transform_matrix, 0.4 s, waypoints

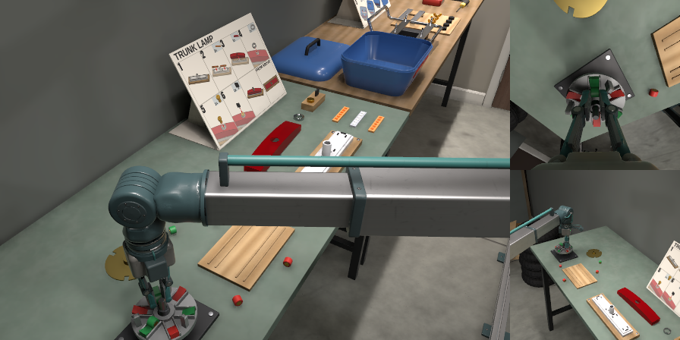R 895 194 76, 0 1 -100, -74 -68 0, 14. Base. Camera 607 626 721, 20 -78 -60, -97 -25 0
matrix: 0.677 -0.736 -0.003 0.895 -0.736 -0.677 0.007 0.194 -0.007 -0.002 -1.000 0.076; gripper: 0.014
base: 0.000 0.000 0.000

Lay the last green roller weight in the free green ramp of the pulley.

matrix: 0.677 -0.736 -0.004 0.895 -0.736 -0.677 0.007 0.194 -0.007 -0.002 -1.000 0.082; gripper: 0.028
